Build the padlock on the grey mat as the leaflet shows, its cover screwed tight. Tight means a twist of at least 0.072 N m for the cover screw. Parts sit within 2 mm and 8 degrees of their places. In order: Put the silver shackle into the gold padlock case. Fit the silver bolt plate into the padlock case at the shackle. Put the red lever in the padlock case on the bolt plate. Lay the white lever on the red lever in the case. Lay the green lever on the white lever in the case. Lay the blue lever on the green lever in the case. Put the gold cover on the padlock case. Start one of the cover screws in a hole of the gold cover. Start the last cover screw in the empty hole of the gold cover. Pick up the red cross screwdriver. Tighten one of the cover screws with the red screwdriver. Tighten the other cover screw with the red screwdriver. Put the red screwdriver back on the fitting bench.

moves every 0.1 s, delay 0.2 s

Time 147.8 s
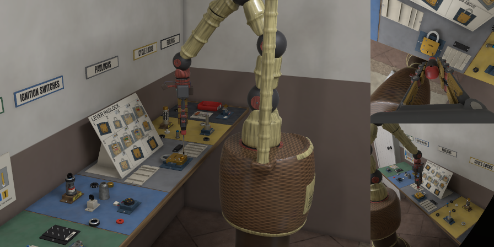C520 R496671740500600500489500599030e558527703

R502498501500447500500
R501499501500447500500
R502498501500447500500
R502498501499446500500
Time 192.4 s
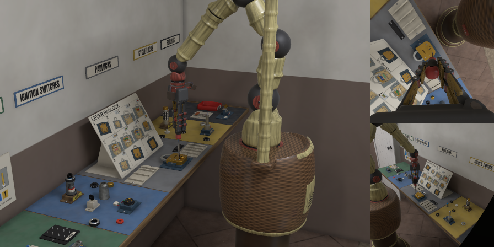C520 R491672728500600500551500414030e558528699

R502500500500554500500
R503500500500553500500
R503500500500553500500
R503500500500553500500
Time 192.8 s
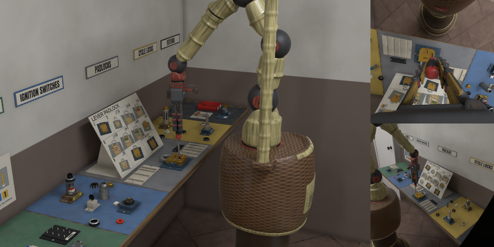C520 R491672728500600500474500403030e558528699

R502500500500553500500
R502500500500553500500
R502500500500553500500
R502500500500553500500
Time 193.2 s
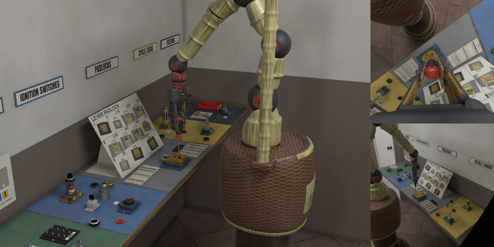C520 R491672728500600500413500450030e558528699

R502500499500553500500
R502500499500553500500
R502500499500553500500
R502500500500553500500
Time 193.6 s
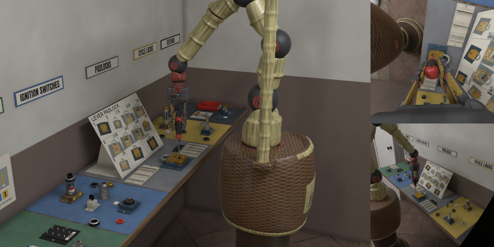C520 R491672728500600500404500527030e558528699

R501500500500553500500
R501500500500552500500
R501500500500543500500
R502499500500530500500
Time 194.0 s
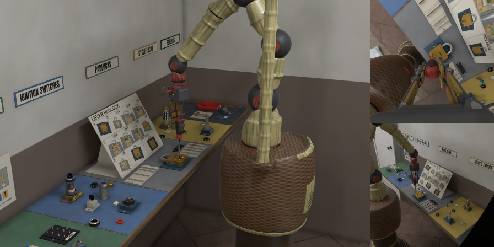C520 R491672728500600500452500587030e558528699

R502497500500506501500
R502495500499481500500
R502495500499462500500
R501497501499452500500
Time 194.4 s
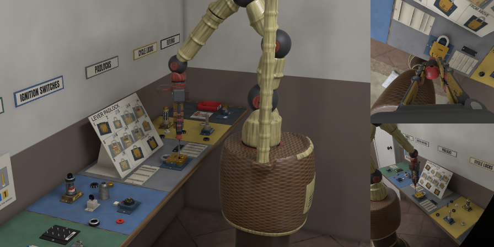C520 R491672728500600500491500600030e559528699

R501498501500448500500
R502499501500447500500
R502499501499446501500
R502498501499446501500
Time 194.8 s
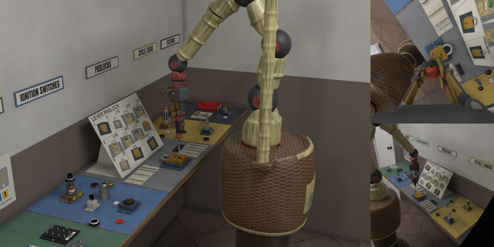C520 R491671728500600500431500572030e559528699

R501498502500447500500
R501498502500446500500
R501498501500446500500
R501498501500447500500
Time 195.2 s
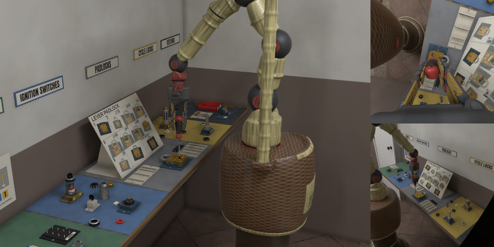C520 R492671728500600500400500500030e559528699

R501499501500447500500
R500499501499446500500
R500498500499446500500
R501498500500446501500
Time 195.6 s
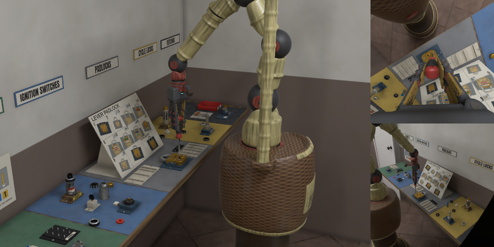C520 R491671728500600500431500428030e559528699

R501499500500446501500
R501499500500446500500
R501498500500447500500
R501498500499447500500
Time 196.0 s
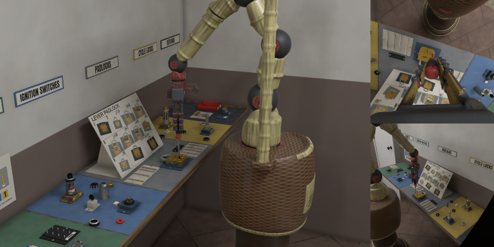C520 R491671728499600500505500400030e559528699

R501498500499446500500
R501498500500446500500
R501499500500446501500
R502499500500448501500
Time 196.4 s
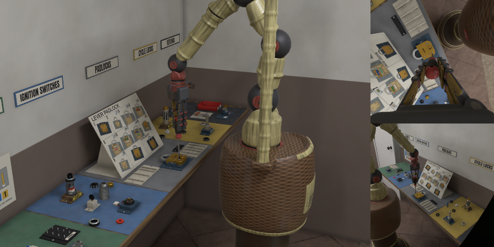C520 R491671728500600500576500435030e559528699

R502498500500457500500
R501498500500468500500
R501498500499482500500
hold
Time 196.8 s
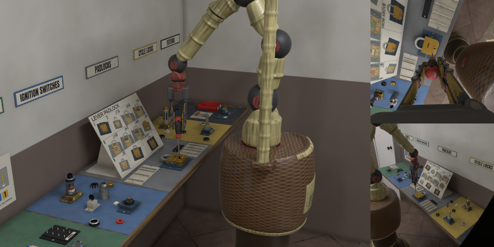C520 R491671728500600500600500504030e559528699

R501498501500499500500
hold
R502499500500501500500
R502501500500506500500
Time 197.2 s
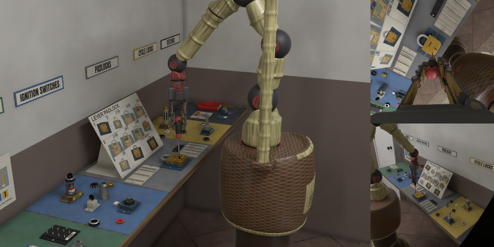C520 R491671728500600500598500520030e559528699

R502503501500512500500
R501502502500520500500
R501500501500527500500
R501500501500538500500
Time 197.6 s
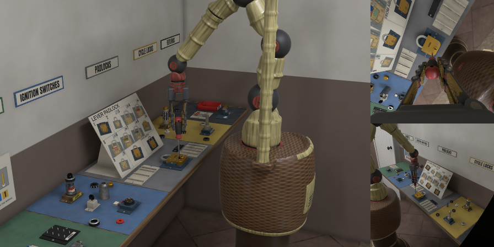C520 R491672728500600500599500511030e558528699

R502500501500548500500
R502500501500552500500
R502500501501553500500
R502500501500553500500
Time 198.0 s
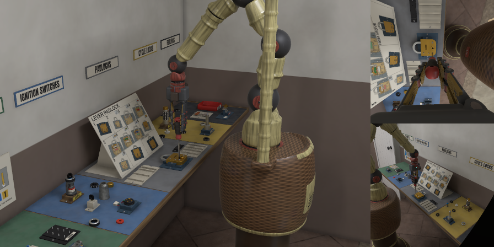C520 R491672728500600500590500457030e558528699

R502500501500553500500
R502500501500553500500
R502500501500553500500
R502500501500553500500
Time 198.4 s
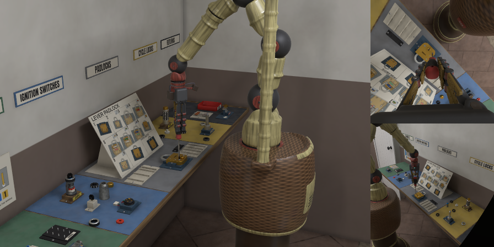C520 R491672728500600500533500406030e558528699

R502500501500553500500
R502500500500553500500
R502500500500553500500
R502500500500553500500
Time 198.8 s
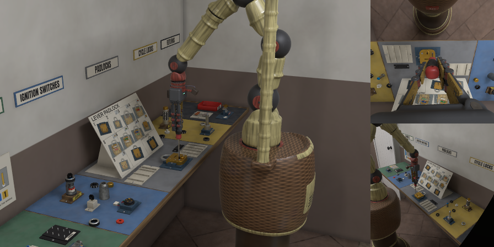C520 R491672728500600500456500410030e558528699

R502500500500553500500
R502500500500553500500
R502500500500553500500
R502500500500553500500
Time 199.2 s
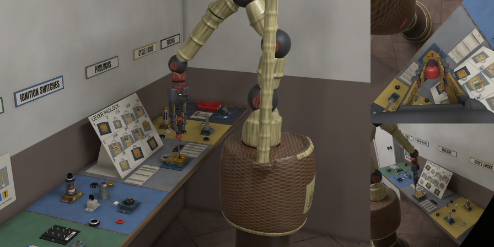C520 R491672728500600500405500468030e558528699

R502500500500553500500
R502500500500553500500
R501500500500553500500
R501500499500553500500
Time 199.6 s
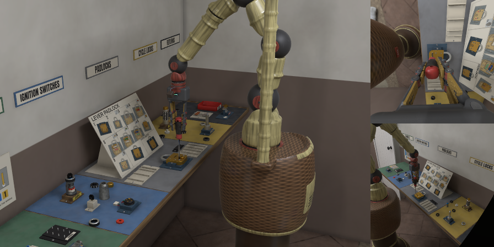C520 R492672728500600500411500545030e558528699

R501500499500552500500
R501500500500543500500
R501499500500530500500
R502497500500506500500
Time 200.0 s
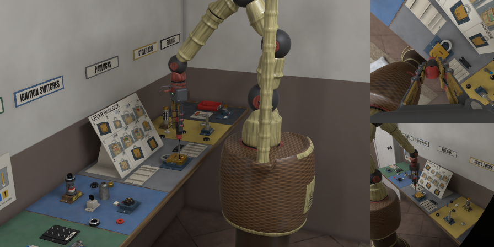C520 R491672728500600500469500595030e558528699

R502495500500481500500
R502495501499462500500
R502497501499452500500
R501499501500448501500
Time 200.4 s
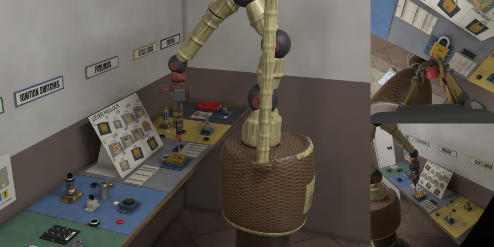C520 R491672728500600500480500598030e559528699

R501499501500447501500
R502498501500446500500
R502498501499446500500
R501498501499446500500
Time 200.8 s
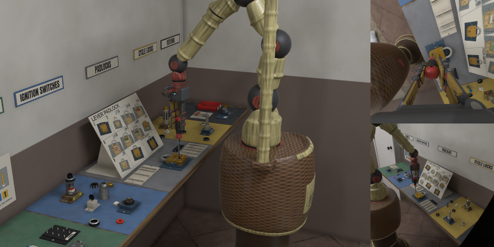C520 R491671728500600500418500557030e559528699

R501498501500447500500
R501498501500447500500
R501499501500446500500
R501499501499446500500
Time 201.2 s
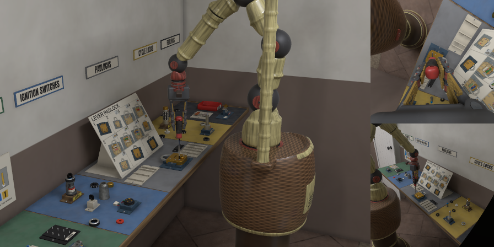C520 R491671728500600500402500480030e559528699

R501498501499446500500
R501498501500447501500
R501498500500447501500
R501499500500446500500
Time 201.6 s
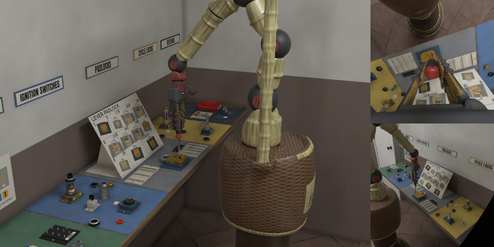C520 R491671728500600500447500415030e558528699

R500499500500446500500
R500499500499446500500
R501498500499446500500
R502498500500446501500
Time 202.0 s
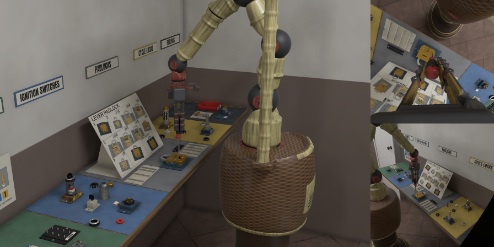C520 R491671728500600500525500403030e558528699

R502498500500447501500
R502498500500447500500
R501498500500448500500
R501499500500456500500
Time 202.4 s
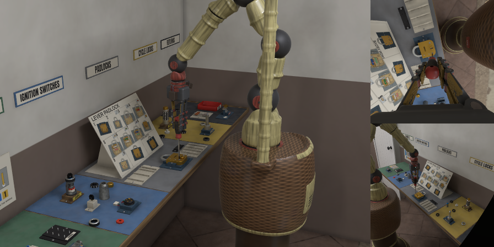C520 R491671728500600500587500451030e559528699

R501499500499467500500
R501498500499482500500
hold
hold
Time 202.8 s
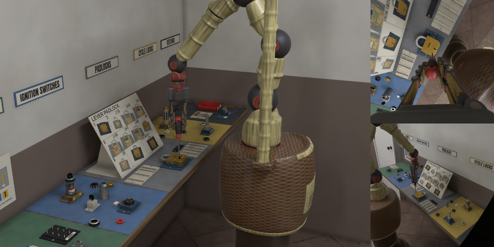C520 R491671728500600500599500515030e558528699

hold
hold
R502501501500505500500
R502503501500512500500
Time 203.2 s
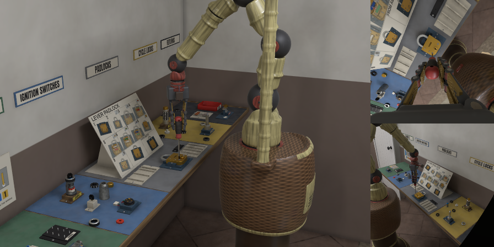C520 R491671728500600500598500519030e558528699

R501502501500520500500
R501500501500527500500
R502500501501538500500
R502500501501548500500
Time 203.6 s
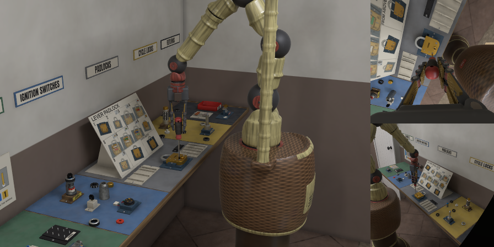C520 R491672728500600499600500497030e558528699

R502500501501552500500
R501500501500553500500
R501500501500553500500
R502500501500553500500
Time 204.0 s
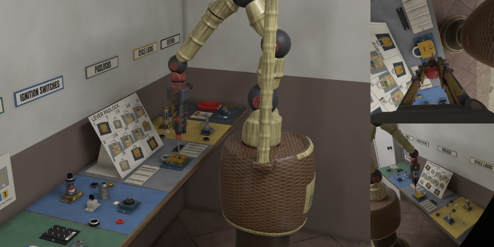C520 R491672728500600500574500433030e558528699

R502500501500553500500
R502500501500553500500
R502500501500553500500
R502500500501553500500
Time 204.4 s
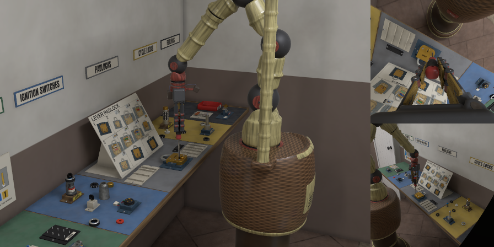C520 R491672728500600500504500400030e558528700

R502500500501553500500
R502500501500550500500
R502500501500538500500
R502500500500525500500
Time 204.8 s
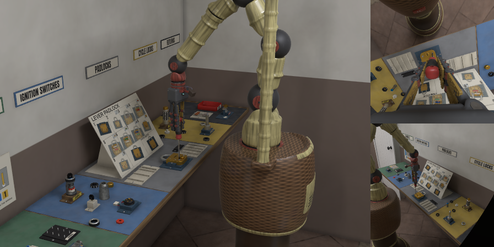C520 R491672728500600500432500427030e558528699

R502500500500519500500
R502500500500518500500
R502500500500517500500
R502500500500520500500
